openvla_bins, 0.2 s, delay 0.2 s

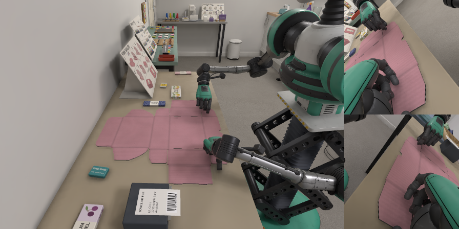R 176 -15 1046, 0 91 40, -2 40 -91, 30, tips 16 15 107, 16 77 108, 6 43 75, -10 41 66, -21 39 59. L 169 168 766, 0 74 67, -1 67 -74, 30, tips 16 -15 107, 16 -77 108, 6 -43 75, -10 -40 67, -21 -39 60. Base. Camera 560, 0 -84 -55

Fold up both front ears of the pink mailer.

128 121 121 128 128 128 43 128 128 128 128 128 128 128 128 128 128 128 128 128 128 128 128 119 125 128 128 128 46 128 127 128 128 128 128 128 128 128 128 128 128 128 128 128 128 128 128
